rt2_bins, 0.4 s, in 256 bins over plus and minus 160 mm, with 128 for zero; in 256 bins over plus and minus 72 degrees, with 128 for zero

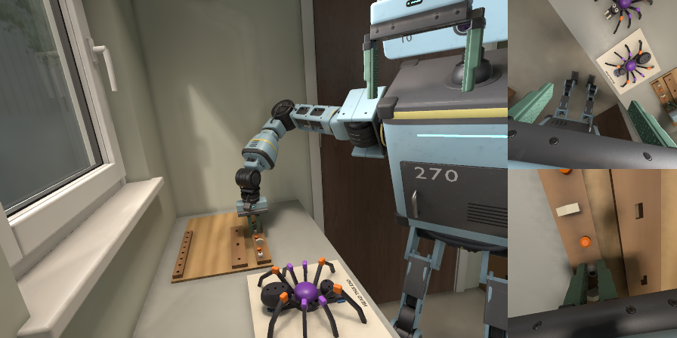R 251 -588 795, 0 1 -100, 75 -66 0, 14. L 431 -33 1272, 0 0 -100, 0 -100 0, 110. Base. Camera 888 70 1290, -69 -68 -27, -67 73 -12

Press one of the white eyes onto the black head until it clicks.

0 128 128 142 128 128 128 254 128 128 128 128 128 128 0 128 128 128
